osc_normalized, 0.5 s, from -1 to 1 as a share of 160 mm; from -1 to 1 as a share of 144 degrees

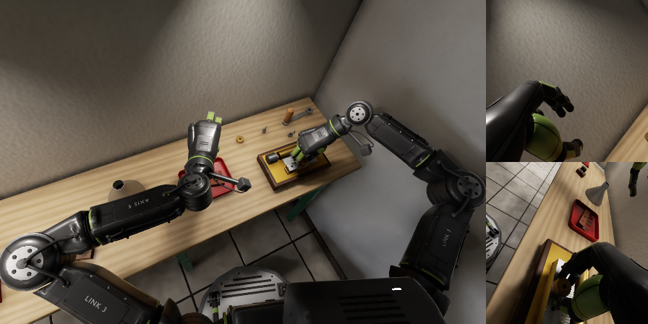R 488 -148 89, 1 1 -100, -16 99 1, 20, tips 16 28 124, 24 64 125, 6 63 125, -10 43 56, -22 42 51. L 519 145 212, 64 -9 -76, -75 17 -65, 42, tips 15 -19 124, 24 -75 126, 6 -75 125, -10 -40 66, -22 -39 59. Base. Camera 111 175 799, 47 -15 -87, -12 -99 10

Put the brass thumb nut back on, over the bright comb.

[0.005, -0.011, 0.007, 0.010, 0.000, -0.328, 0.89, 0.000, 0.000, 0.000, 0.000, 0.000, 0.000, 0.000, 0.000, 0.000, 0.000, 0.000, 0.000, 0.000, 0.000, 0.000, 0.001, -0.004, 0.000, 0.000, 0.000, 0.000, 0.12, 0.000, 0.000, 0.000, 0.000, 0.000, 0.000, 0.000, 0.000, 0.000, 0.000, 0.000, 0.000, 0.000, 0.000, 0.000, 0.000, 0.000, 0.000]
